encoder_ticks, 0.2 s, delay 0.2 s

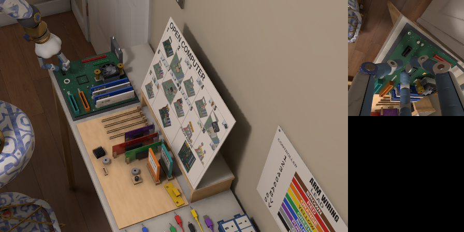R joints -77 31 -34 123 6 20 38, 389 267 63, 30 -5 -95, 95 9 30, 17, tips 0 -15 144, 16 7 145, -15 6 145. Torso joints 522. Base. Camera 121 -1083 1516, 29 55 -78, 91 -40 6
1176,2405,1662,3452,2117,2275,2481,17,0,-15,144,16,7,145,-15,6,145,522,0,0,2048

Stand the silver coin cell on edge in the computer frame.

1223,2421,1711,3458,2165,2220,2483,2,0,-15,145,11,6,144,-10,6,144,522,0,0,2048
